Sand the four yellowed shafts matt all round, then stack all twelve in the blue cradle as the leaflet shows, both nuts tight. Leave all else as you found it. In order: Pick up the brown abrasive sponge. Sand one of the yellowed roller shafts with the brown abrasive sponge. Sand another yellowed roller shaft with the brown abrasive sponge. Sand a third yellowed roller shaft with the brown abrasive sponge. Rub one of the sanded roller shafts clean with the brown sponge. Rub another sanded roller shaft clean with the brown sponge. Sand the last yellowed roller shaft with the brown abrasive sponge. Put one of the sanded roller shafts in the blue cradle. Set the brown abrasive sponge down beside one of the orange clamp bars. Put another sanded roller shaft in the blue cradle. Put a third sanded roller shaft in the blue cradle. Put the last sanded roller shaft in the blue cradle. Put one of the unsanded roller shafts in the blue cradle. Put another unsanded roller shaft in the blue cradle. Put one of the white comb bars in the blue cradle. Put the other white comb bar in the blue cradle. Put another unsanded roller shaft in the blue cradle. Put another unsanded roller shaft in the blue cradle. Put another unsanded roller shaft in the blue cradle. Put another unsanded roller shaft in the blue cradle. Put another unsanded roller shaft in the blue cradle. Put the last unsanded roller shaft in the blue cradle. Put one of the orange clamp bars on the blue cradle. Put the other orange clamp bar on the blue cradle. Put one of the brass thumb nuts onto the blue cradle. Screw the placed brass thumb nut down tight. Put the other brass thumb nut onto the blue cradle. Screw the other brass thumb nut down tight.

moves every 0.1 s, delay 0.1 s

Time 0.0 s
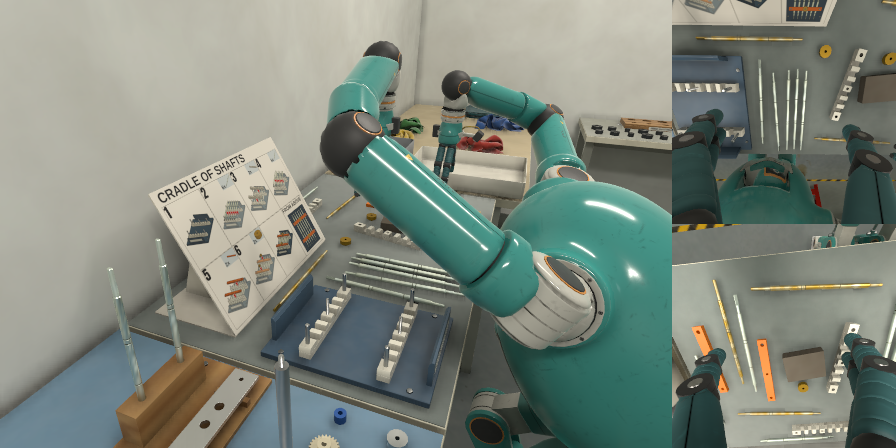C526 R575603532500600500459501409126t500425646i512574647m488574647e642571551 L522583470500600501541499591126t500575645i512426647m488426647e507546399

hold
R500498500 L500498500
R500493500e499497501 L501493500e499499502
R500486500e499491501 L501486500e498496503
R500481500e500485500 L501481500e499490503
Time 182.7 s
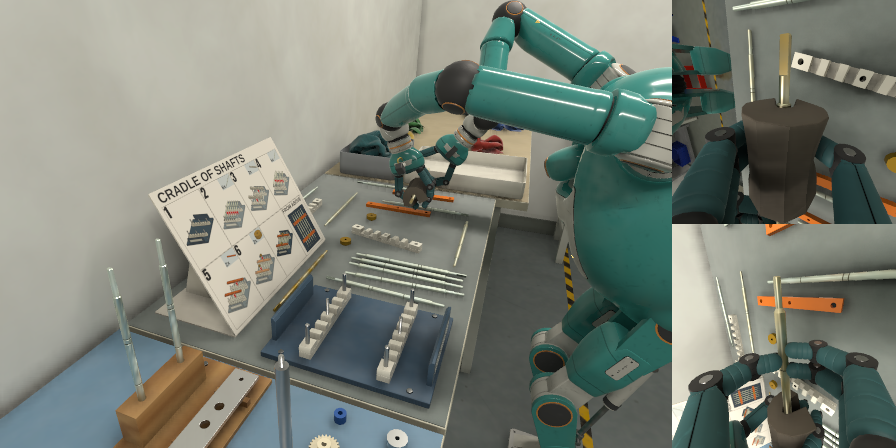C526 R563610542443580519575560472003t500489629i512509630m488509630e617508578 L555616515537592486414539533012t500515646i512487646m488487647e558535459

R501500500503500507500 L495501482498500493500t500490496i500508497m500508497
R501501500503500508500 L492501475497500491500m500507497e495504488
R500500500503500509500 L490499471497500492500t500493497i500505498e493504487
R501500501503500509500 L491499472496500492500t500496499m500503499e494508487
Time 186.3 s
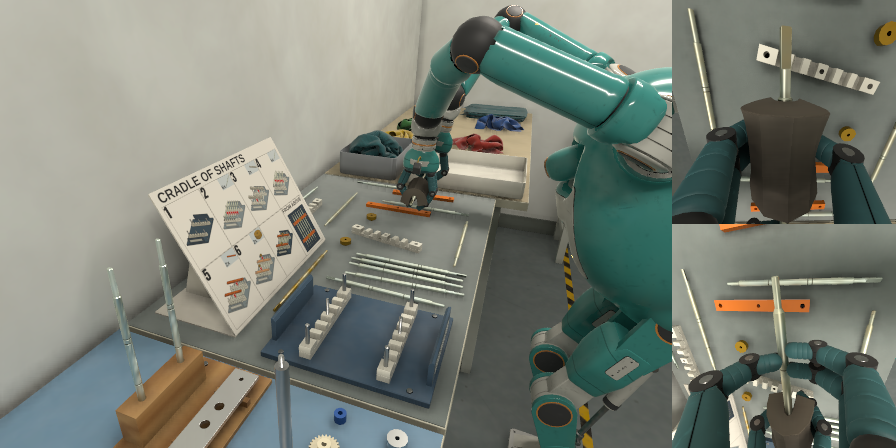C526 R563610542484599503593516466003t500489629i512509630m488510631e619512583 L554617522492600502407492536012t500516646i512487647m488487647e565517461

L504500510
L501500502500500501500
hold
hold
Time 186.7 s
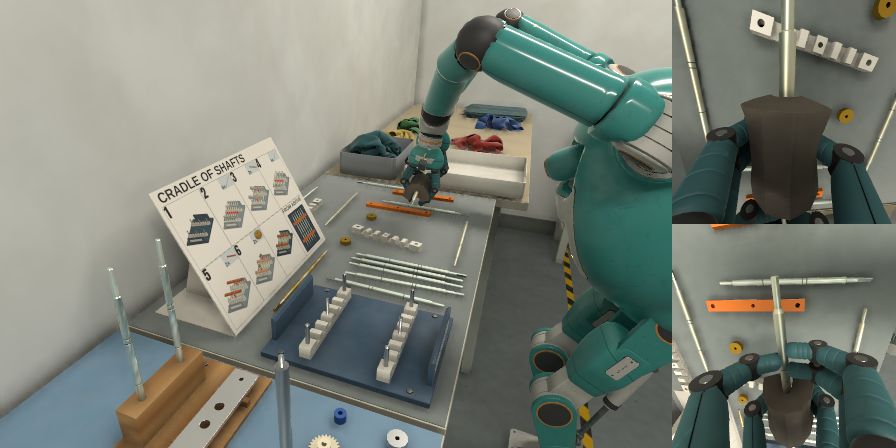C526 R563610542488599502593512465003t500490629i512509630m488510631e618513583 L555617527489599504407488535012t500516646i512487647m488487647e566517463

R499499500499500497500t500517488m500483487 L493500485501500504500
R499500500497500494500 L486500469503500507500
R499500501497501492500 L482499458504500508500
R500500502497501492500 L481500453503500508500
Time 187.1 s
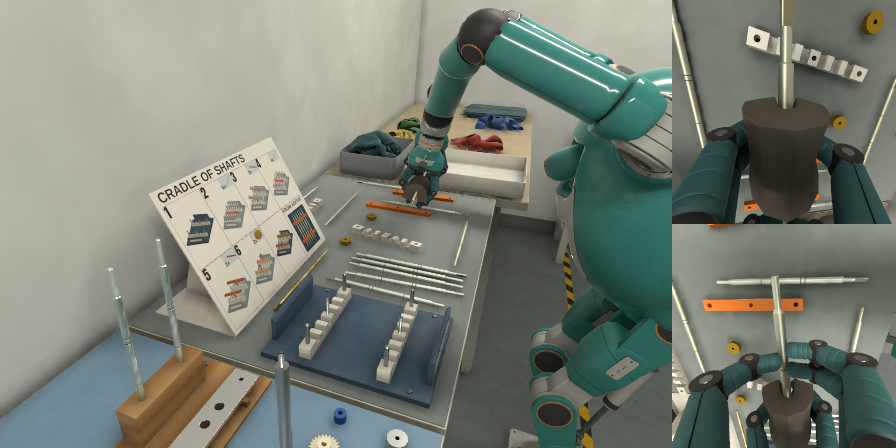C526 R563610541494600499594505465003t500489629i512509630m488510631e617515584 L551617519482598507408481535012t500516646i512487647m488487647e566510456

R500500501496500492500 L482500456503500508500e493489464
R500501501496500492500e494507497 L486500467503500508500e489500465
R500500500497500492500 L497500494503500508500e490509484
R499498500497500492500 L507498523503500509500e498510513
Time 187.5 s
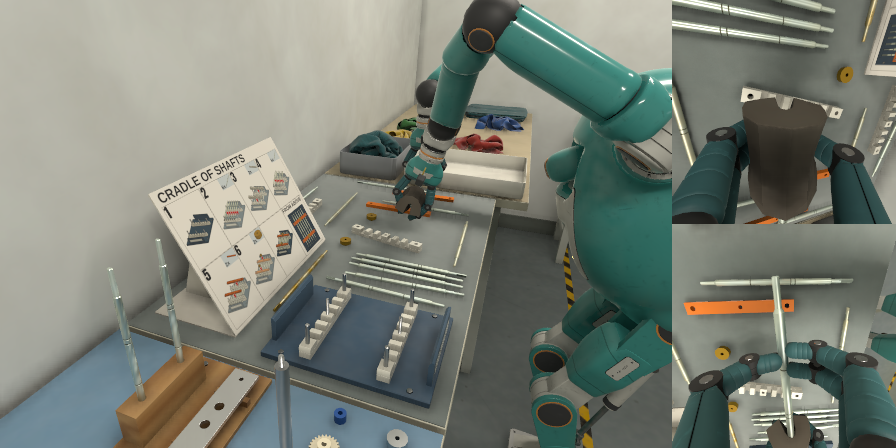C526 R564611542505600495594493465003t500489629i512509630m488510631e615518584 L545617503472595511411470534011t500516646i512487647m488487647e563508444

R501502501496501491500 L515501541502500509500e507508537
R500500501496501492500 L517499549503500509500e514504545
R499500500497500492500 L516498546504500509500
R499500499497500492500 L513500534503500508500
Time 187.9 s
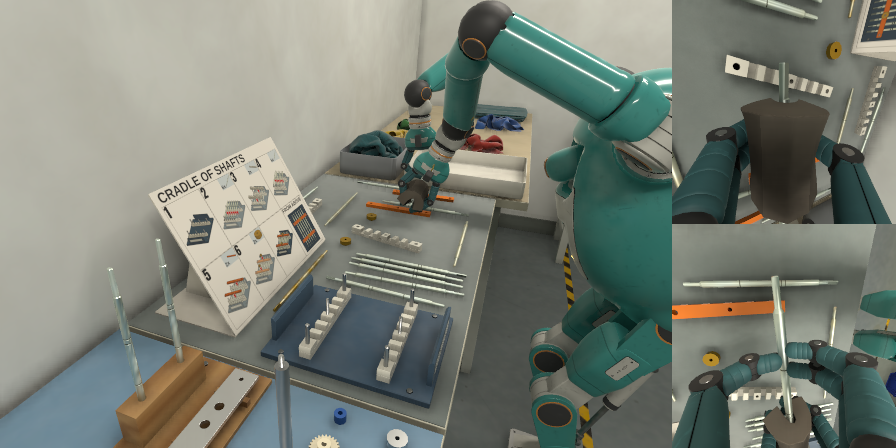C526 R564611542519598490591478466003t500489629i512509630m488510631e611523582 L550616520459590516416456532012t500516646i512487647m488487647e567512460

R499499499496500493500 L501499506503500508500
R499500499496500493500 L491499479503500508500
R499500500497501492500 L484499460503500508500e490492474
R500500500497501492500 L481499453503500508500e486495466
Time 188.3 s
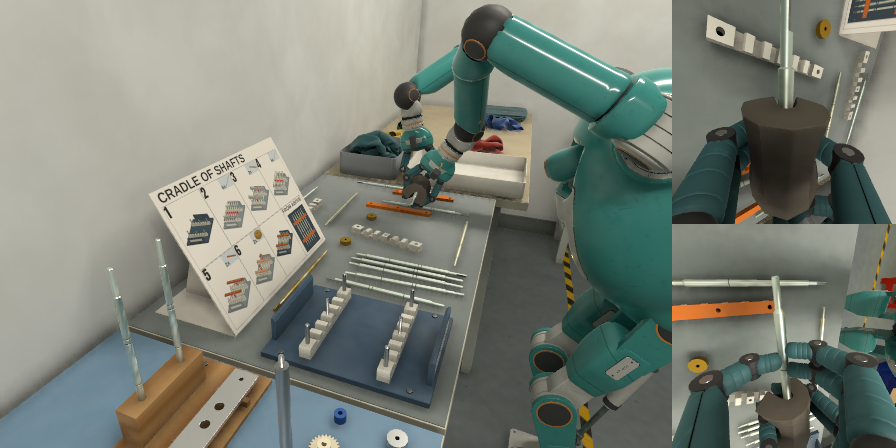C526 R564611541531594485588466468003t500489629i512509630m488510631e608528580 L549615520448583519422445530012t500516646i512487647m488487647e566511458

R500500500497500493500 L482499457504500508500e481504460
R500501501497500492500 L486500466503500508500e482510466
R500500501497500492500 L496499494503500508500
R500499500497500493500 L507498523503500508500
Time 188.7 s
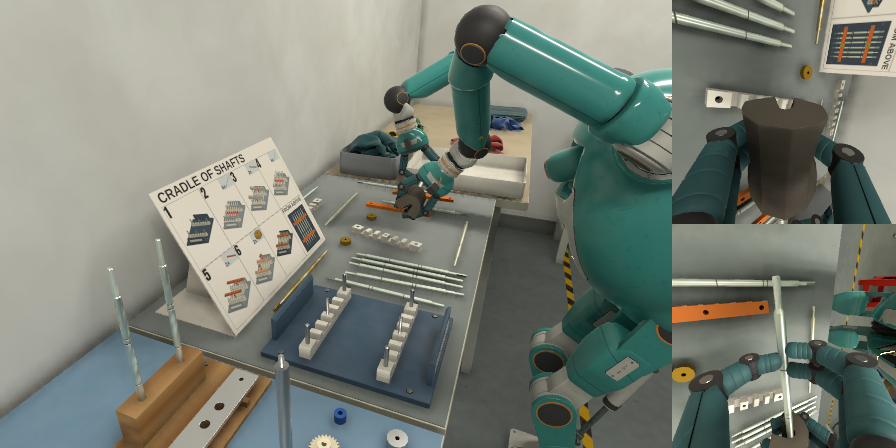C526 R564611541541590482584456469003t500489629i512509630m488510631e606532578 L543615504440577523429436527012t500516646i512487647m488487647e561513446

R500500501497501493500 L515499542502500507500e511509542
R500500500496501493500 L518500547502500507500e516512548
R500500499497500494500 L517499544503500507500e517512543
R500501498497500494500 L514500534503500506500e514513533
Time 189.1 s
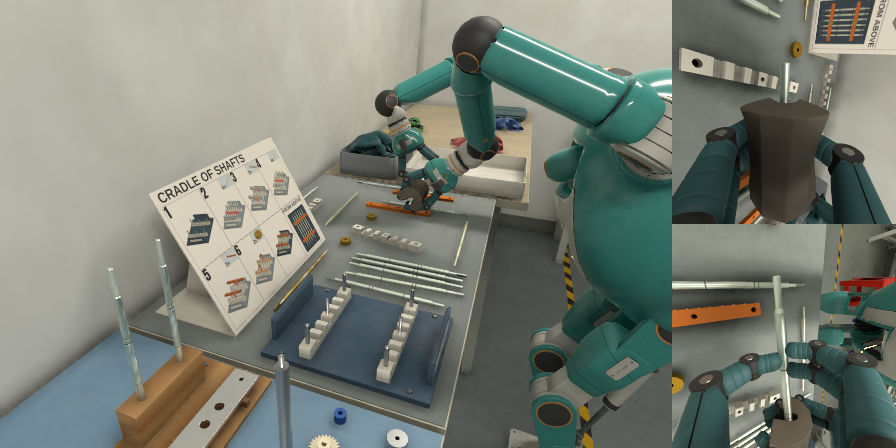C526 R564610542551583477578444471003t500489629i512509630m488509631e602538574 L548614521431567526437426524012t500516646i512486647m488487647e566519465

R499500499499500498500 L504499509501500503500e505505511
R499499499500500502500 L493499483499500499500e494494486
R500499499501500504500 L487500465499501497500e487490470
R500500501502500504500 L484502457499500496500e485490463
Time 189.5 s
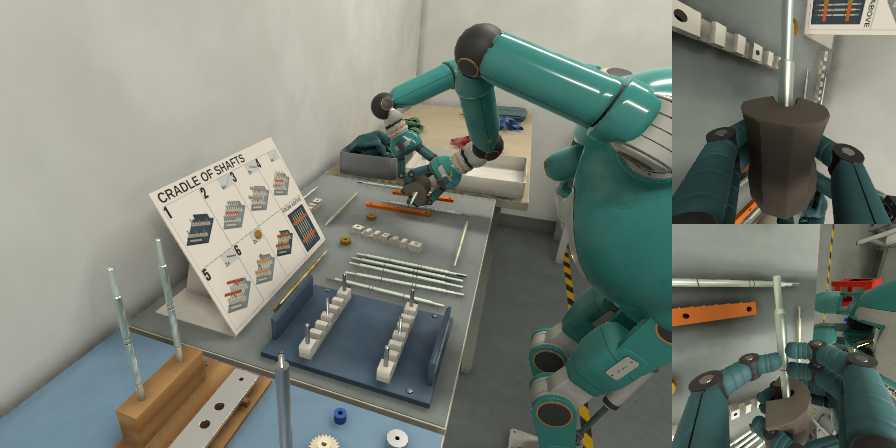C526 R564610541553582476577442472003t500489629i512509630m488509631e602538573 L548614522429566527439424524012t500516646i512486647m488487647e565518462

R500500501502500504500 L483501454499500496500
R500499501501501504500 L482500453498500496500e481498445
R500499500501501504500 L483501454498500496500e480507437
R500499500501500504500 L484501457499500496500e486509439
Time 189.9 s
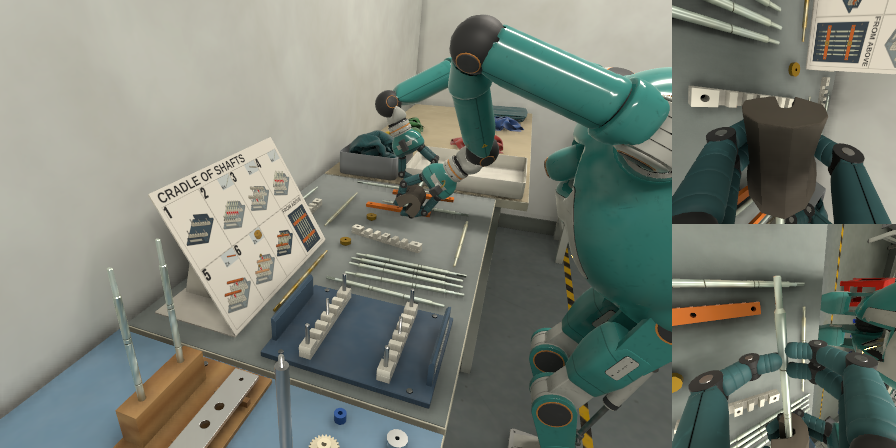C526 R564610541548585479580448470003t500489629i512509630m488509631e604535576 L541614502434570525434429525012t500516646i512486647m488487647e557518439

R500499500501500504500 L486500463499500496500e492508443
R500499500501500504500 L489500470498500497500e497506456
L494501483499500498500e500504477
L498500495e500501492
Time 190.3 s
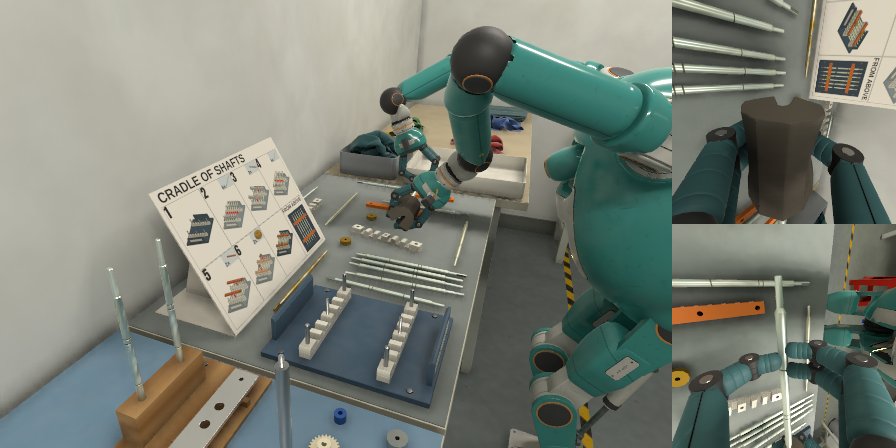C526 R564611541543588481583453469003t500489629i512509630m488509630e605533577 L536615487437574524431433527011t500515646i512486647m488487647e555520421

hold
hold
hold
hold
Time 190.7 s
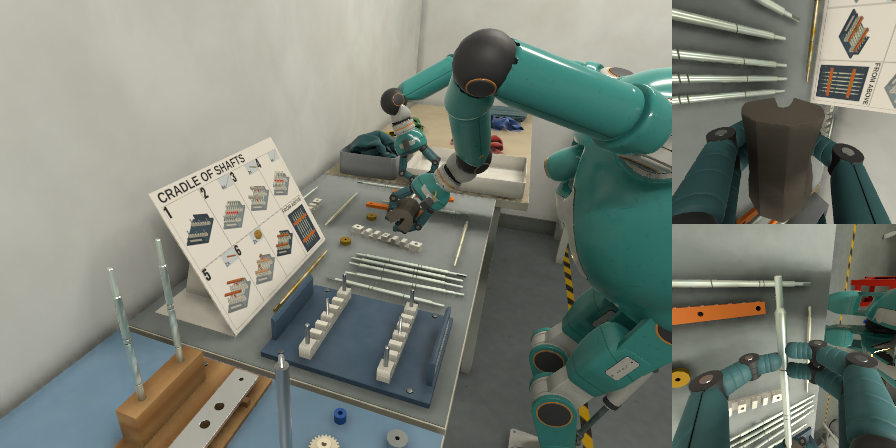C526 R564611541543588480583453469003t500489629i512509630m488509630e605533577 L536615486438574524431433527011t500515646i512486647m488487647e555520420

R503504496501500503500 L495495497499500497500t500498499e502498489
R507511491503500507500 L488488492498500495500t500504499i500496500m500495500e505494477
R513520484506500514500 L478478484496500491500t500515500i500484501m500484501e511483469
R519529478509500519500e506489505 L470470479494500487500t500522500i500477500m500477500e516479465
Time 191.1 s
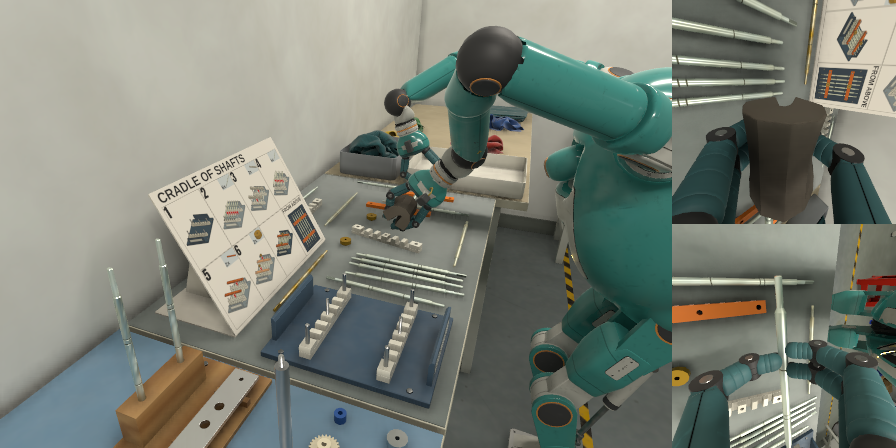C526 R566614539536592484586461467003t500489629i512509630m488509630e608529579 L532612484442578522427438528017t500518646i512484647m488485647e558517412

R521531474510500522500e504476495 L465463477494500485500t500519499i500479499m500479499e517481467
R521532474509500521500e496475482 L464465476494500484500t500514498i500485498m500484498e513488476
R516522480506499516500e495481481 L464464476494500485500t500507498i500491498m500490498
R510513486503500510500e495488483 L466463478495500486500
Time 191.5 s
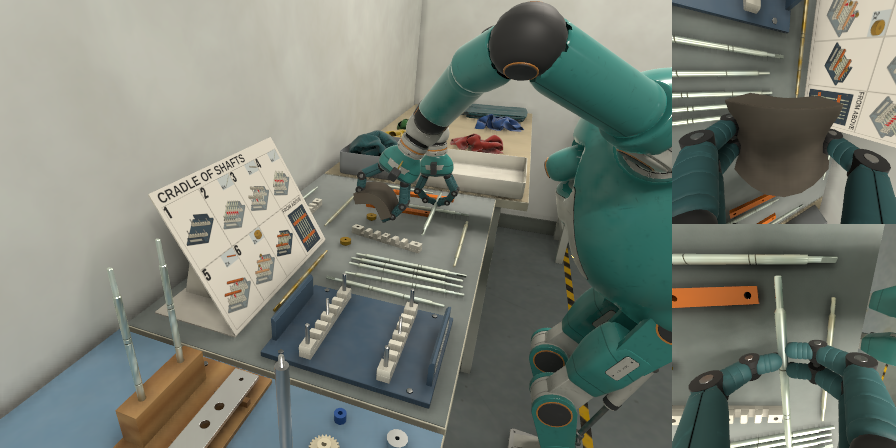C526 R575628529507600498593493464003t500489629i512509630m488509630e607521574 L517596473460590515415457532066t500543645i512459647m488460647e564511401

R506507494501500505500 L476475484496501488500t500494500i500504500m500504500
L485484491497501492500t500480498i500516499m500517499
L493493496t500467493i500527496m500527496
R500500500 L498498498499500499500t500465490i500528494m500528494
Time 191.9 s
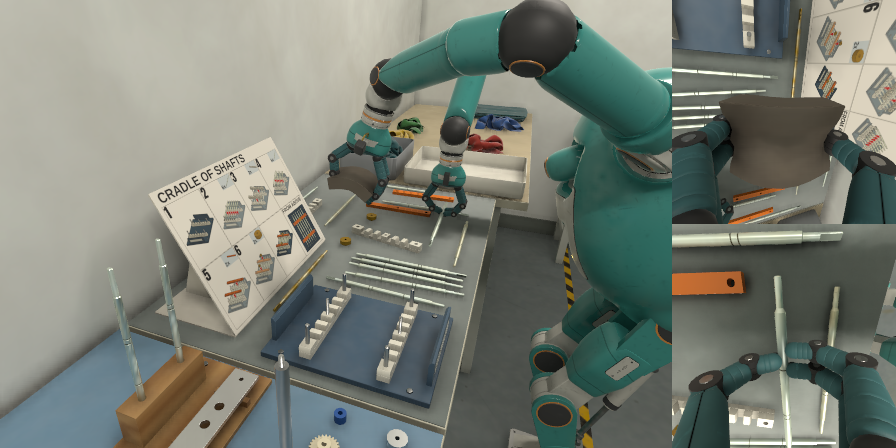C526 R576631527500600500594500465003t500489629i512509630m488509630e606519571 L508586467474596510410472534057t500537645i512462646m488463646e564511401

R500500500 Lt500475492i500522495m500522495
Lt500489498i500513499m500513499
Lt500500503i500505502m500505502
Lt500505505i500499503m500499503
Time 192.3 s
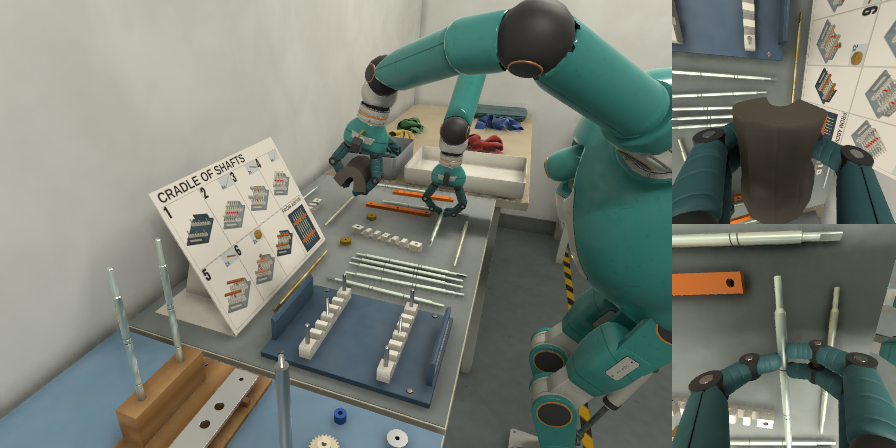C526 R576631527500600500593500465003t500489629i512509630m488509630e606519571 L508586466475596510410473534009t500511638i512485642m488486642e564511401

Lt500505504
Lt500503503i500499502m500499502
Lt500502502i500499501m500499501
Lt500501501
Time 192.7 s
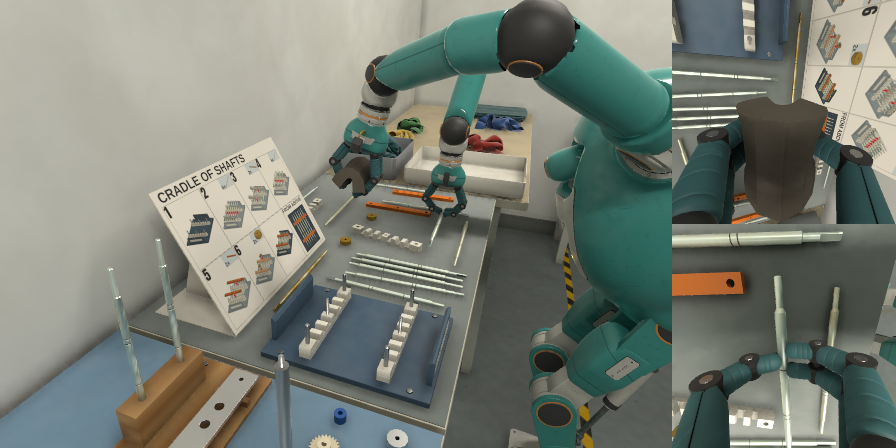C526 R576631527500600500593500464003t500489629i512509630m488509630e606519571 L508586467475596510410473535021t500520644i512481646m488482646e564511401

hold
R500500500 Li500501500m500501500
R500504501 Lt500499500m500501500
R501510502 Lt500499500i500501500
R501517503 Lm500501500
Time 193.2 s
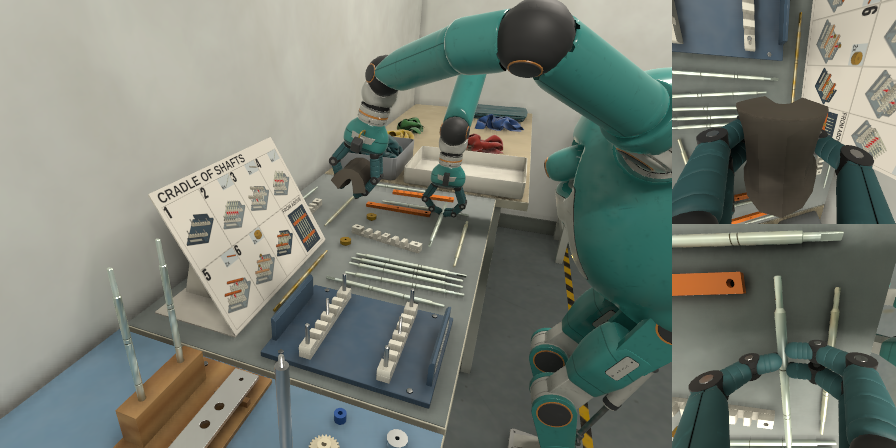C526 R576632527500600500593500464003t500489629i512509630m488509630e606521571 L508586467475596510410473535024t500522645i512480646m488481646e564511401

R500521503 Lt500499500i500501500
R500518502
R500513501 Lm500501500
R500508500
